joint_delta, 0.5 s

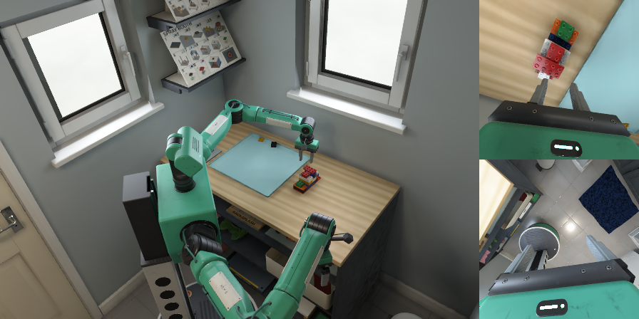R joints 133 71 -114 120 -71 98 -132, 447 -366 272, 0 0 -100, 0 -100 0, 110. L joints 102 49 -108 82 98 -82 -97, 668 368 127, 0 0 -100, -78 62 0, 46. Torso joints 612. Base. Camera 123 -1094 1374, 11 78 -62, 98 -20 -8

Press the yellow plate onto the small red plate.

L504561500513491490679500 B500500500
